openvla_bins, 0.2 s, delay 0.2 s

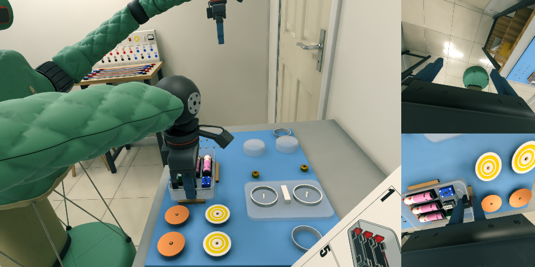R -21 121 538, 11 87 48, -7 49 -87, 20. L 79 -376 967, 11 87 48, -4 48 -87, 110. Base. Camera 402, -11 -87 -48

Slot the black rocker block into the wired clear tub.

128 132 131 128 128 128 0 128 128 128 128 128 128 255 128 128 128
